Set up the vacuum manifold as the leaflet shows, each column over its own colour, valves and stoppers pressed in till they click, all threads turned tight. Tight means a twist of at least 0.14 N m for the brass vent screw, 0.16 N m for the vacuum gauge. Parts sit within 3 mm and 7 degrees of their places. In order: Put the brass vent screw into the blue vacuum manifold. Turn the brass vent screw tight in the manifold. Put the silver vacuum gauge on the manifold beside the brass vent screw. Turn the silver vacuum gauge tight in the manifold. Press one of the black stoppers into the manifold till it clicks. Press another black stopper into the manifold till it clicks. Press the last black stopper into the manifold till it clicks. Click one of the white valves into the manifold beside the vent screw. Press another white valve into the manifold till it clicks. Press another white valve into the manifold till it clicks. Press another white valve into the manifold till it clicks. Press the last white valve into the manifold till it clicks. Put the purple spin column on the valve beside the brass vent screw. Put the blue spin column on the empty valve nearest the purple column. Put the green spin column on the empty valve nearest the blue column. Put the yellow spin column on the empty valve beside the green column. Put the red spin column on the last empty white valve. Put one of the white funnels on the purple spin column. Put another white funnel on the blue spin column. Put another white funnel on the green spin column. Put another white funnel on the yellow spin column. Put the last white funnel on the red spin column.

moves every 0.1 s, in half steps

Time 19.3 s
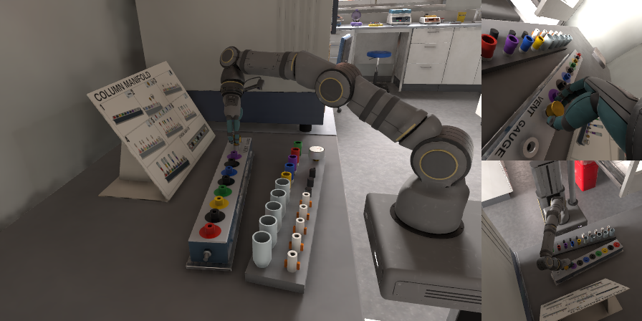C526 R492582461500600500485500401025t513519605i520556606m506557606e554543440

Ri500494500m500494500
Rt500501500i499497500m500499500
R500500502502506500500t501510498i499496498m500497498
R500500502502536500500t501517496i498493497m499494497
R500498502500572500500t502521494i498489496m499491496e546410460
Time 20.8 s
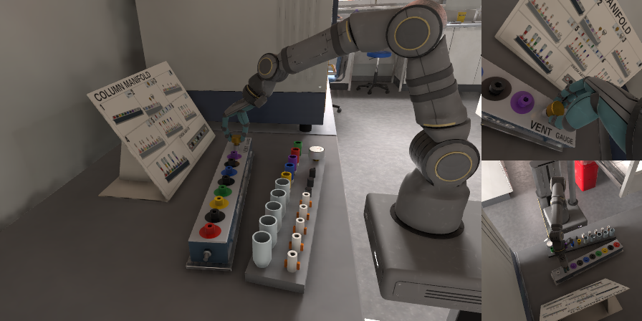C526 R492582462501600499410501544020t511521604i521554605m505553605e578512411

R500500500502610500500e463514430
R500500502502616500500
R500498502502624498500
R500498502504630499500t505519495
R500498502504634497500
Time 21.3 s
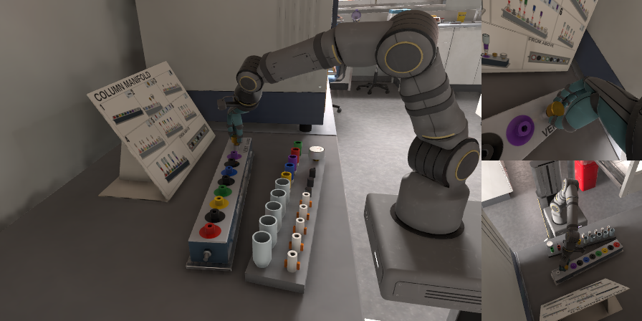C526 R493582462499600498477502597020t511521604i521553605m505553605e566518397

R500498500504634497500
R500498500503634496500
R500500498500632498500
R498500500500628498500t506520494
R500500500500596498500
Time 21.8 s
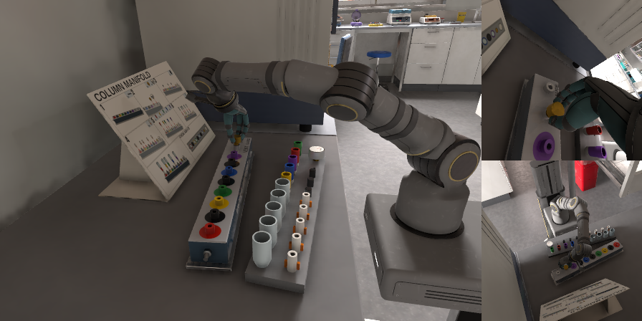C526 R493582462498600500570501572020t510521604i521553605m505553605e545539402

R500500500499554496500
hold
hold
hold
Rt506517495i497490497
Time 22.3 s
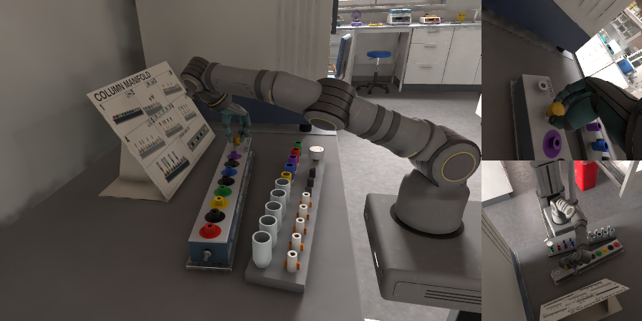C526 R493582462499600500585501553020t511521604i521553605m505554605e541545410

Rt503508499i499495499m500496499
Rt499500500i501500500m500501500
R500500502500492498500t500499500i501501500
R500500502500458500500t500499500i500502500m500502500
R500500502500416500500t500498500i500502500m500502500
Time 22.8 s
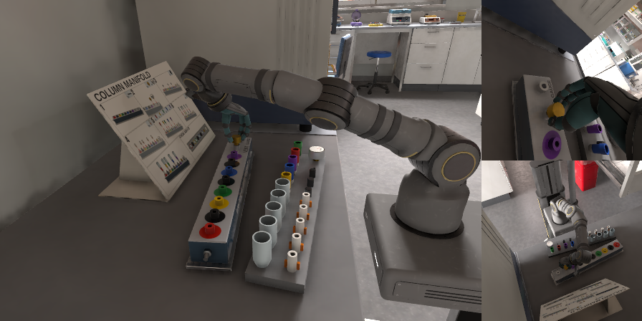C526 R492582462500600500581501559024t511519605i521555606m505556606e542544408

R500500500500386500500t500497500i500504500m500503500
R502500500502372498500t501494499i499508499m500508499
R500502500502366498500t501496500i499507500m500507500
R500502500502364498500t502499500m500504500
R498502500500364498500
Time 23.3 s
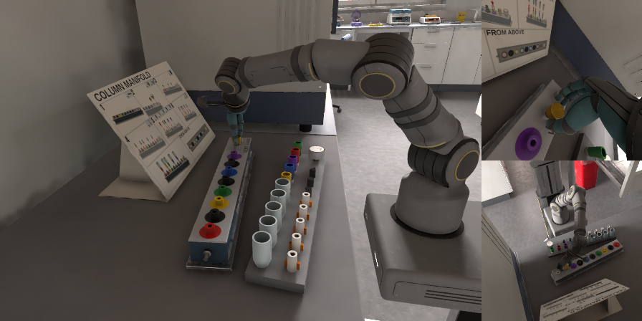C526 R493582462500600499502501600037t512514604i520563606m505563606e560523394

R498502500500368500500
R498502502500374502500
R498500502500382502500
R498496502502388502500
R498494502502390502500
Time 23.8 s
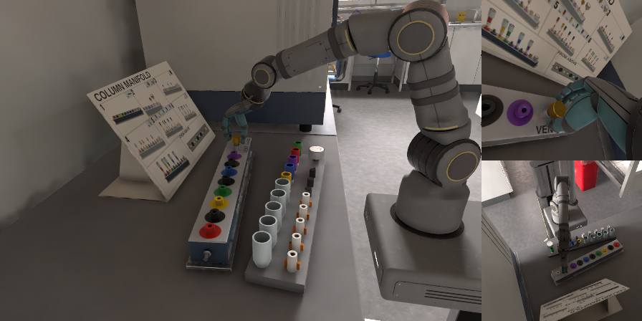C526 R492583462501600499426502567036t513515604i520563606m505563606e577512408

R498494502500388502500
R496496501500380502500
R494498501498372502500
R494498501497368504500
R496500499496366501500
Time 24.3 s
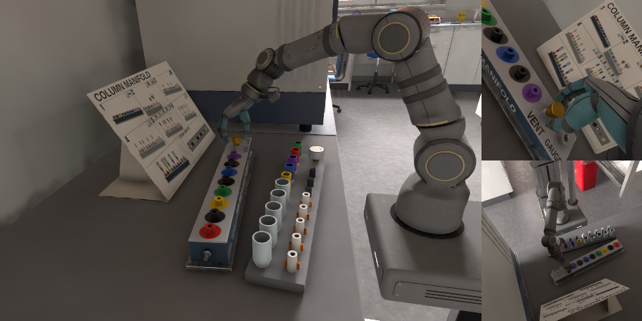C526 R492582462501600502403501476036t513515604i520563606m505563606e574515421

R498500500496366501500
R500502500496368499500
R502502500498378500500
R504502501498388500500
R504500501498416500500
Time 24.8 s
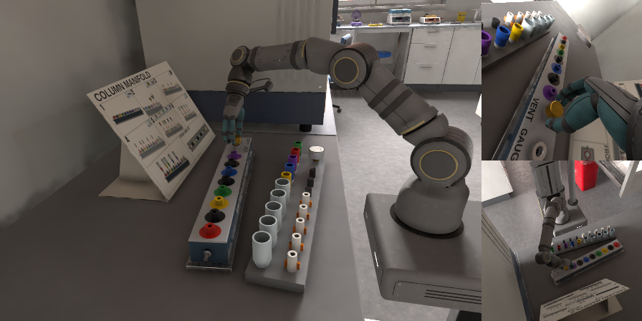C526 R491582461500600501464500407036t513515604i520563606m505563606e559534437

R504500501498452500500
hold
R502500500500496500500
R500500500
hold
Rt500502500i500498500m500499500
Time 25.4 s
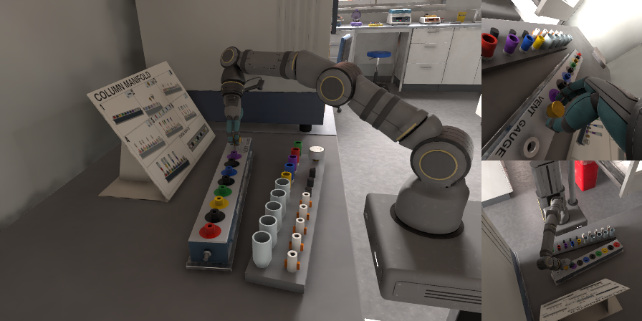C526 R492582461500600500485500401036t513515604i520563606m505563606e554542440

Rt500506500i500494500m500494500
hold
R500498500t500505500i500494500m500494500
Rt500502500i500493500m500494500
Rt500499500i500494500m500494500
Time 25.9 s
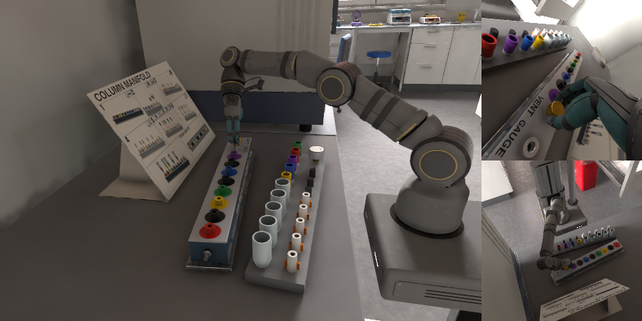C526 R492582461500600500485500401024t513519605i521556606m505555606e554542440

Ri499498500m500494500
Rt500506499i499496499m500498499
Rt501514497i499493498m500496498
R500500502500522500500t502521495i499490497m500493496
R500500502500558500500t501515496i499492497m500494497e535426468
R500498502500592500500
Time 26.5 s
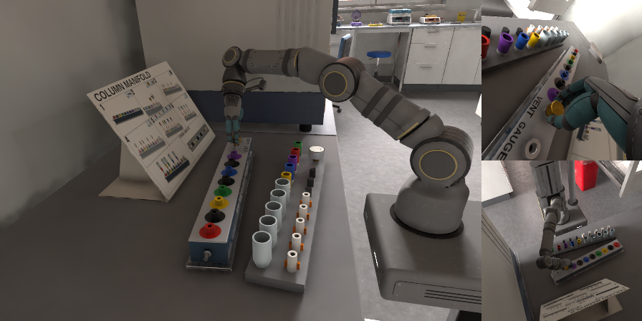C526 R492582461500600500473500404020t512521604i521554606m505553605e557538439

R500498502500614500500
R500498502500626500500t502514497
R500500502500632500500
R500500502500632500500i498492498
R502500502500632500500t503517496i498491498
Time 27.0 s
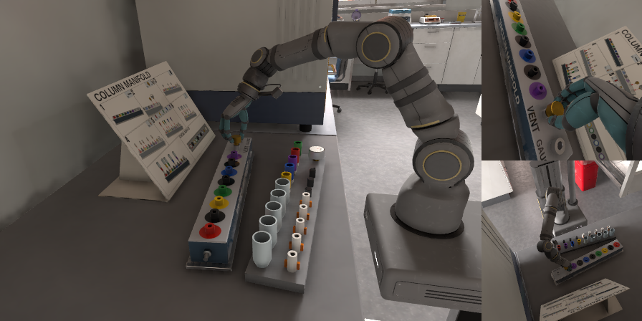C526 R492582462501600500407500464020t511520605i521554605m505553605e571517424

R502500502500630500500t504519494m500493497
R502500500502622500500t505520494i498490497
R500500500502612500500i498489496
R498502500502608500500t504518494m499491496
R498502500500608500500
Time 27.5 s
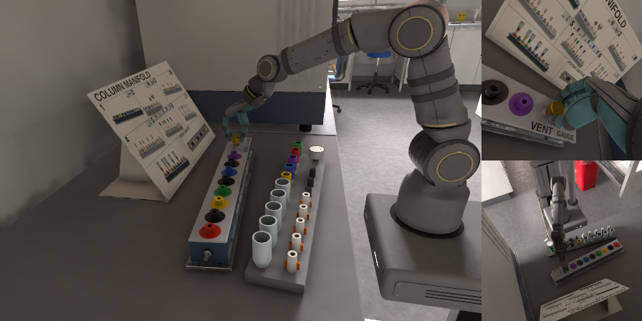C526 R493582462501600499414501551020t512522604i521555606m505553605e578512410

R498500500502612500500e449520429
R498500500502620498500
R498498500504628497500t505519495m500493498
R498498500504632497500
R498498500504634497500
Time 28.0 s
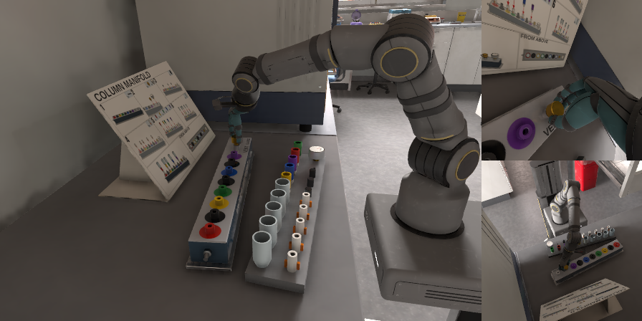C526 R493582462500600498488502599020t511521604i521554605m504552605e564520396

R498498500502634498500
R498500500502632498500
R498500500502630498500
R498500500501614496500
R500500500501576496500t507520494
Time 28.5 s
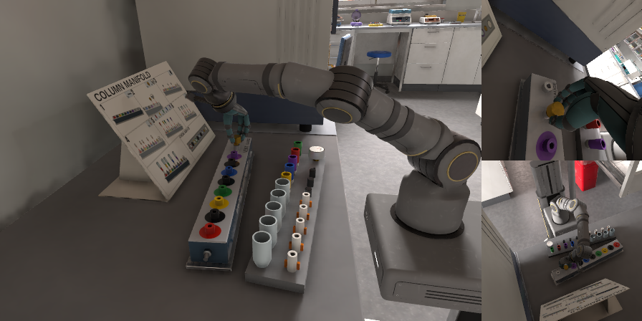C526 R493582462499600500569501572020t510521604i521554605m504553605e544540404

hold
hold
R500500502
hold
R500500502500500500500t508519494i497489497
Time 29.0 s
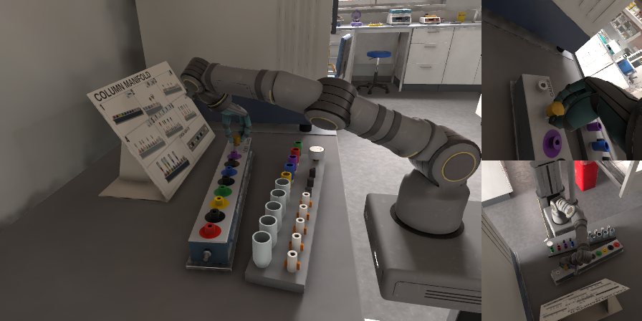C526 R493582461500600500585500553020t511522604i521554605m504553605e541545410

hold
hold
hold
Rt505514496i499490497m501494497
R499500504498500498500t501505499i500497499m500498499
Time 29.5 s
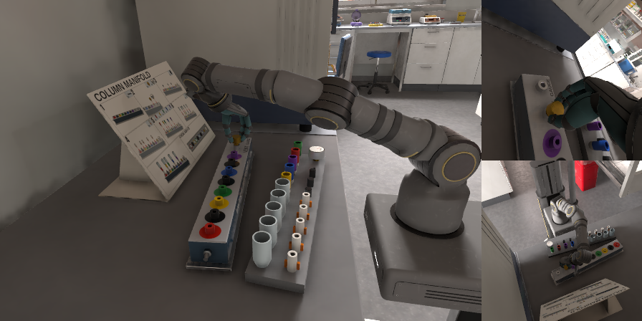C526 R493582461499600501585501553020t513521604i520555606m504553605e542545409

Rt500499500i500501500m500501500
R499500504498492498500t500499500m500501500
R499500504500454498500t501499500i500502500m500502500
R500500502500412498500t501499500i500503500m500502500
R500500500500380498500t501496500i500507500m500507500
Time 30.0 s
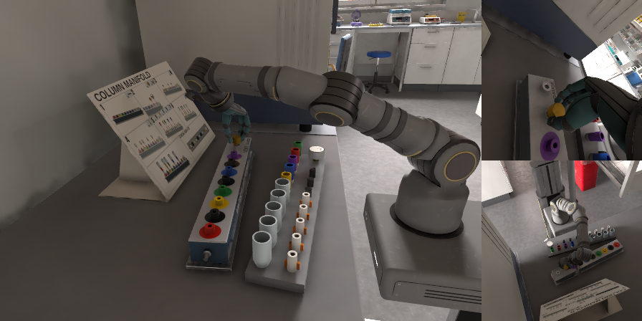C526 R492582462499600500571501570026t512518605i520557606m504556606e544539403

R500502500500368498500t500494500i500507500m500509500
R500502502500366498500t500496500i500504500m501507500
R500502502502366498500t500499500m501503500
R498502500502366500500t500501500
R498502500500368500500
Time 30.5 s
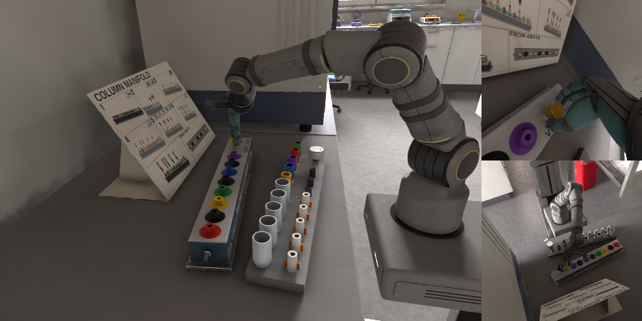C526 R492582462501600499480501598037t512514605i520563606m505564606e565519396

R498500500500374500500
R498498502500382502500
R498496502500388502500
R497496504500392502500
R496496501500392502500
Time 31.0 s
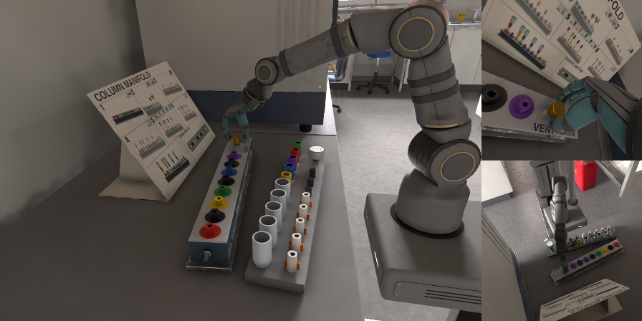C526 R492583462502600500415502553036t512515605i520563606m505564606e578512411

R496496501500384502500
R496498499498374502500
R496498499496368501500
R496500499496366501500
R498500500496366501500
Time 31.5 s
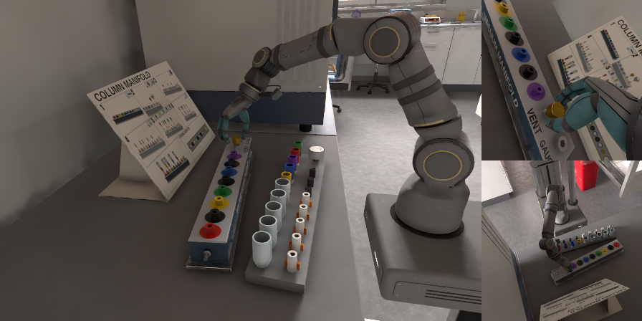C526 R492582462501600501406502466036t512515605i520563606m505564606e571518425

R500502500496368501500
R502502500496378499500
R502502500498386500500
R504500501498414500500
hold
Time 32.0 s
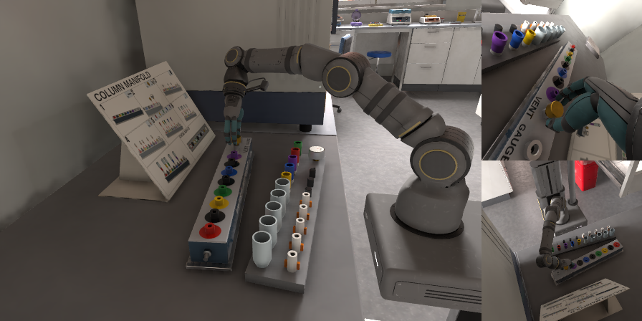C526 R492582461500600500478500403036t512515605i520563606m505564606e556539439

R502500500500482500500
hold
hold
hold
hold
R500498500t500504500i500494500m500496500
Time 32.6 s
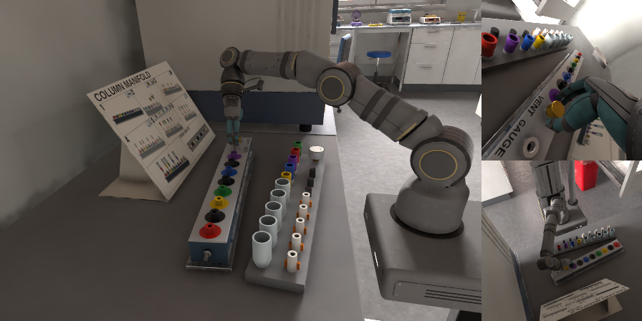C526 R492582461500600500485500401036t512515605i520563606m505564606e554542440

R500496500t500506500i500493500m500494500
Ri500493500
Rt500505500i500492500m500494500
Rt500500499i500493500m500494500
Ri500498499m500494499
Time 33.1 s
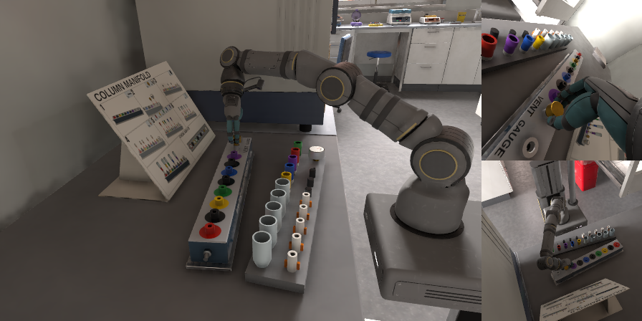C526 R492582461500600500485500401024t512519605i520555607m505556606e554543440

Rm500494500
R502500502500506500500t500501500i500497499m500499500
R500498502500538500500t501508499i499491498m500497498
R500498502500572500500t501514498i498489498m500495497e545412464
R500498502500604500500t501515497i498488497m500493497
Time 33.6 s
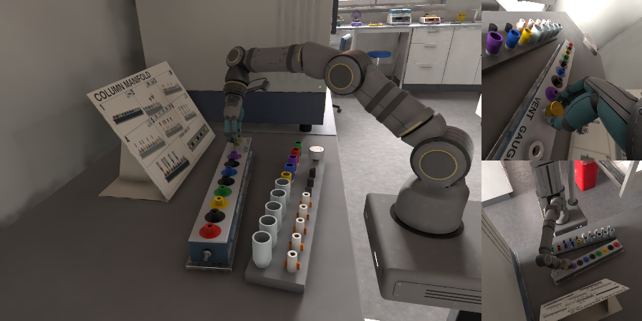C526 R492582461500600500460500408021t512519604i521553606m505552605e558535438

R500498502500620500500t502516496
R501498504500628500500
R501498504500632500500t503517495
R502500502500632500500t503518495i497488496m500494497
R502500502500632500500t504519495m500493497
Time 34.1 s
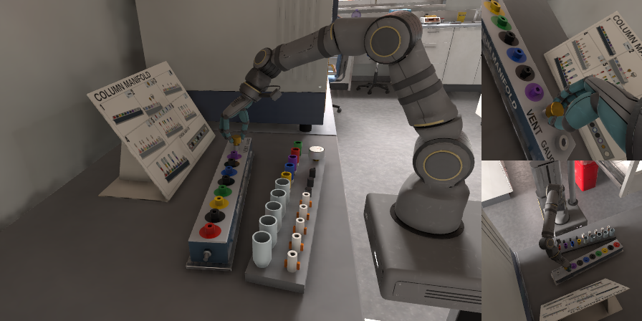C526 R492582462501600500402501481020t511520604i521553606m505552605e573516423

R504500503502626500500
R502500502502618500500
R502500500502610500500
R500500500500608500500
R500500500500608500500
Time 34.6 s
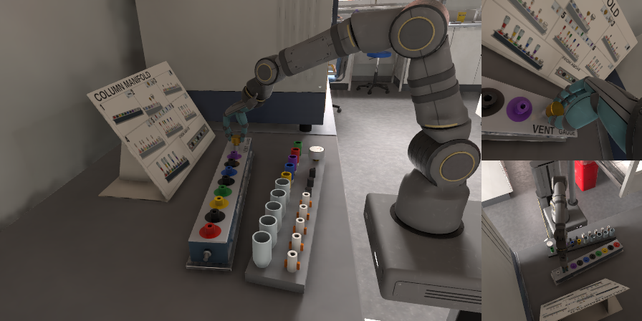C526 R492582462500600498423501563020t511520604i521553606m506553605e578511410

R500500500502616498500e445524428
R500500500504624499500
R500498500504630497500
R500498500504632497500
R500498498503634496500
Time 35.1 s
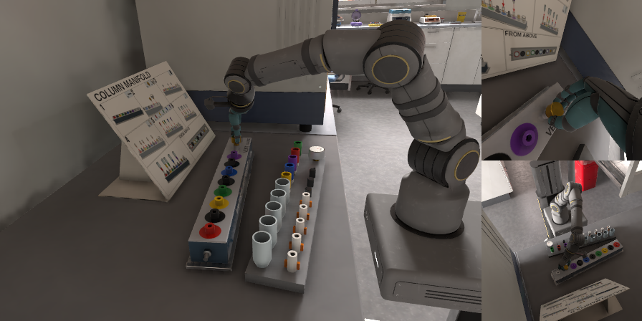C526 R493582462499600499505501600020t511520604i521553606m506552605e563520397

R500500498502634498500t505519494
R500500498502632498500
R498500498500628498500
R498500498499600496500
R498500500499558496500
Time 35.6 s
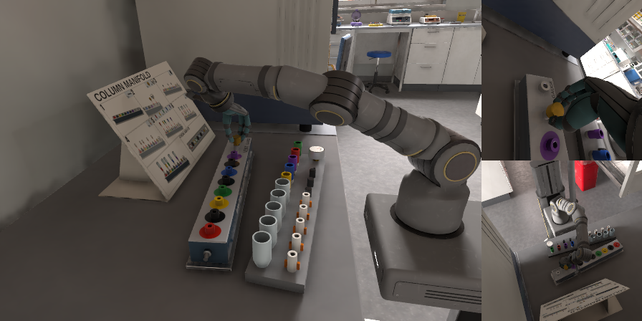C526 R493582462499600500582500558020t511520604i520553606m506553605e543541407

R500500500
Rt507518495i498487495m499491496
hold
R500500502500500500500
hold
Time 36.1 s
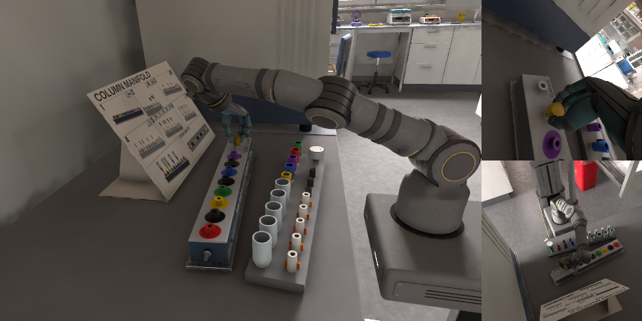C526 R493582462499600500585500553020t511520604i521553606m505552605e542544410

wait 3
Rt504511498i498493498m500496498
R498500500t500501500i500499500m500499500
Rt500499500i500501500m500501500
R498500500498492498500t500499500i500501500m500502500
R498500502498454498500t501498500i500502500m500502500
R498500502500412498500t501497500i500502500m500502500
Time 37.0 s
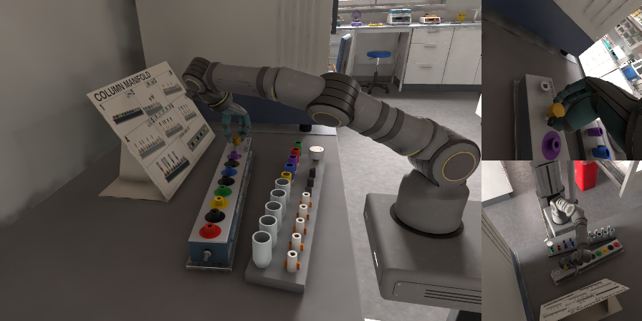C526 R493582462500600500581501559024t511518604i521555606m505555605e543543408

R500500500500382498500t501493500i500510499m500509500
R502500500500370498500t501496500i499509499m500509499
R502502502500366498500t501499500i499506499m501506499
R500502500500364500500t501502500m501502500
R498502500500366500500
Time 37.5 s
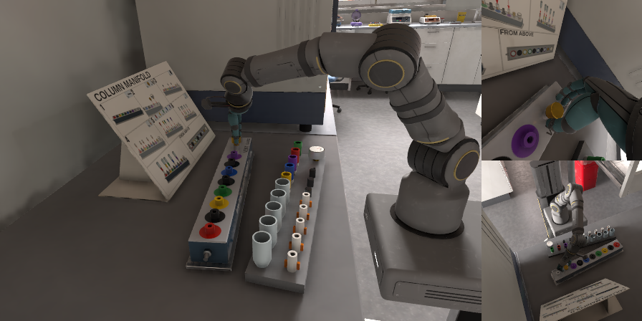C526 R493582462501600499490501599036t513515604i520563605m506564605e561521396

R496502499500368502500
R496500499500374502500m500499500
R498498500502382502500
R498496502502388502500
R497496504502392502500
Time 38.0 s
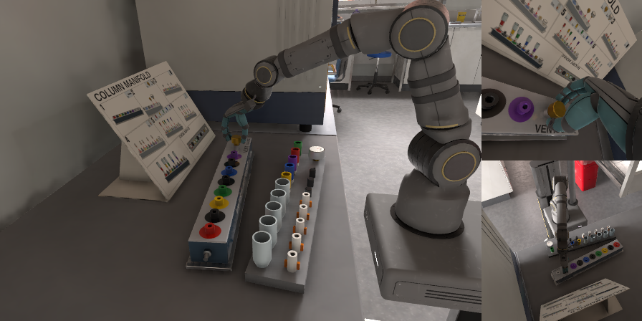C526 R492583462501600500420501560035t513515604i520563605m506563605e578512409

R497496504500392502500
R496496501498384502500
R496498499498374502500
R494498499496368501500
R496500499496366501500
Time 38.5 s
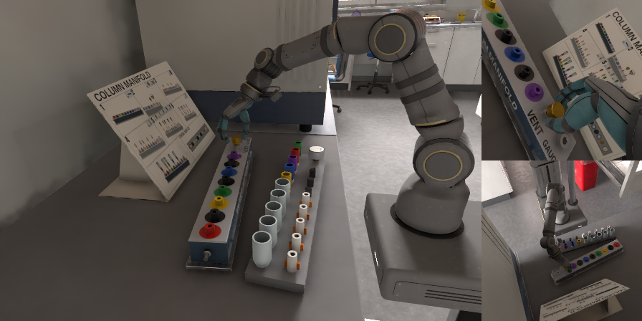C526 R492582462501600501406502466035t513515604i520563605m506563605e574515422

R498500500496366501500
R502500500496370501500
R502500500498378502500
R502502500498386500500
R502502500498414500500
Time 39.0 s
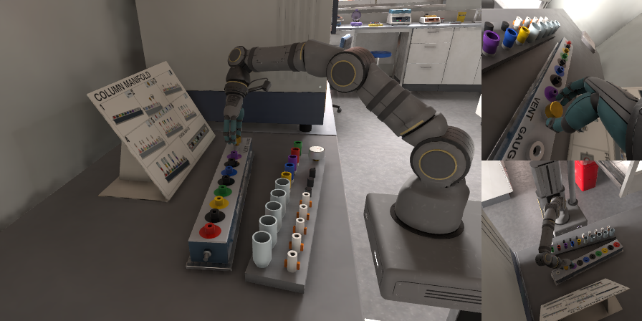C526 R492582461500600500472500404035t513515604i520563605m506563605e559534438

R504502501498452498500
R502498500500482500500
hold
hold
R500500500
Rt500505500i500495500m500495500
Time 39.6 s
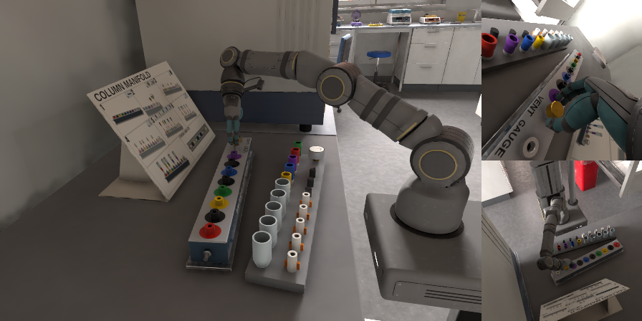C526 R492582461500600500485500401035t513515604i520563605m506563605e555543441

hold
Rm500495500
Rt500504500i500495500m500495500
Rt500499500i500495500m500495500
Rm500495500
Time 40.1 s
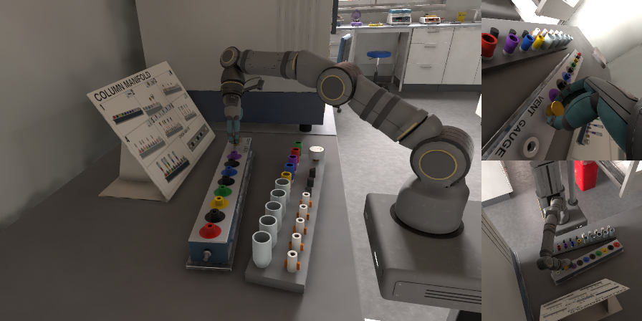C526 R492582461500600500485500401024t513519605i521556605m506555605e555542441

Ri499500500m500497500
R500500500500506500500t501512498i499496499m500496498
R500500502500538500500t502522494i498491497m499492496
R500500502500574500500t503528490i498487496m499488494e547412464
R500498500500604500500
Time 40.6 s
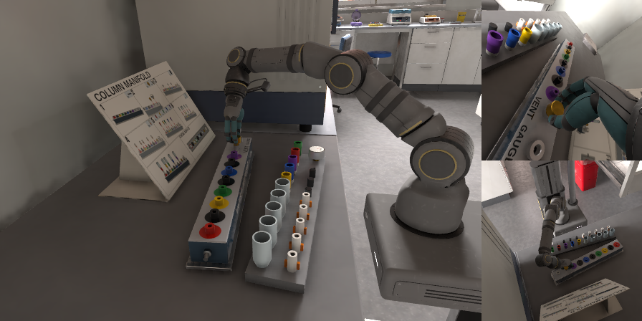C526 R492582462500600500460500409020t512522604i520555605m505553604e558535438

R500498500500620500500t503523492m500490496
R500498500500628500500t503526491i498487496m500489495
R500498500500630500500
R500498500500630500500
R500500500500630500500
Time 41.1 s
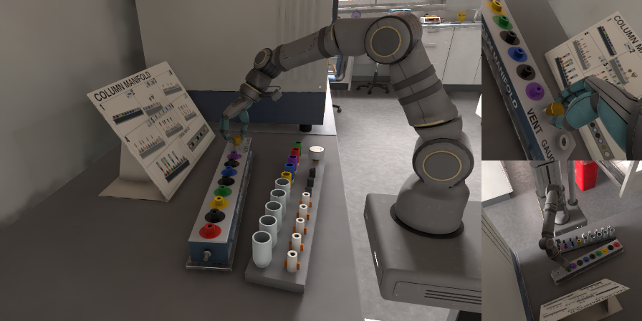C526 R492582462501600500402501480020t511521604i520554605m506553605e573516423

R502500500500624500500
R502500500502618500500
R500500500502612500500
R500500500500608502500
R498500500500608502500t506525491i498486495m499487495
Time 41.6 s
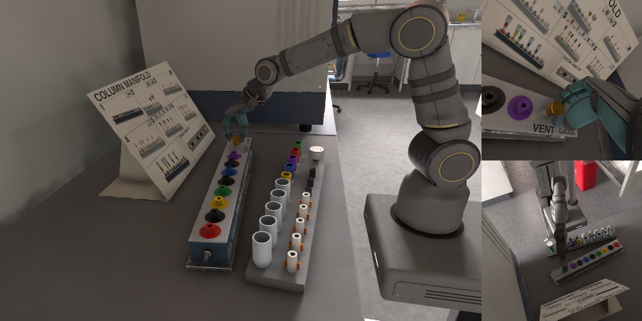C526 R492582462501600499417501556020t511522604i520555605m506554605e578512410

R498500500502614500500e447520432
R498500500502622498500
R498500500504628499500
R498498500504628499500
R498500500504610499500
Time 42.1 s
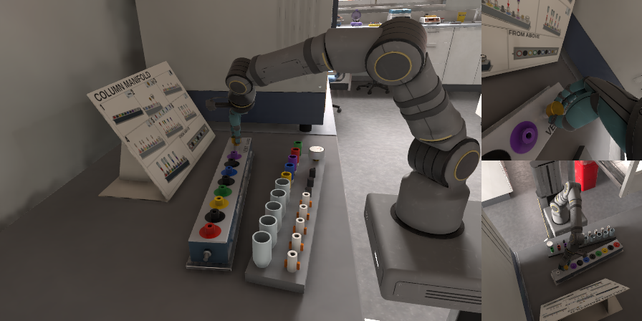C526 R493582462500600499501501600020t511521604i520554605m505553605e564519397

R498500500502586498500
R500500500502568500500t508527490
R500500500500560500500
R500500500500560500500
R500500500500558498500
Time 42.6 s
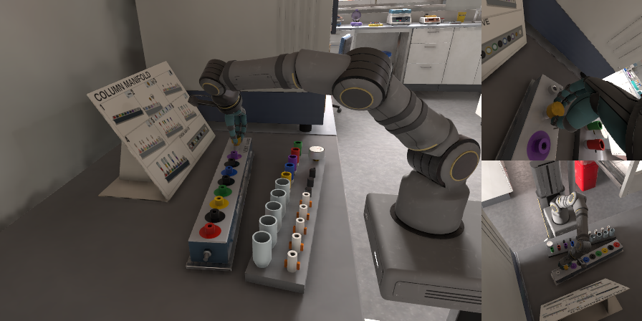C526 R493582462500600500550500587019t507522604i521553605m506553605e551531398

R500500500500548498500t513526490
R500500500500534500500
R500500502500498500500
Rt515526490
hold
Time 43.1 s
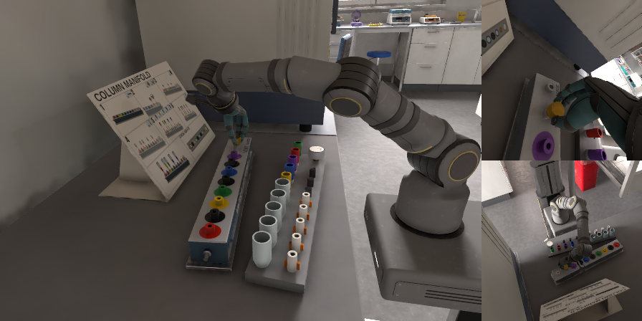C526 R493583462500600500559500580018t507522604i521553605m506553605e548535400

Rt516526490
R500500502
R500500502500500500500t514523492i497489496m499489495
Rt506510498i499495499m500495498
R499498504t499500500i500501500m500501500
Rt500499500
R500498502500498500500t501499500i500502500m500502500
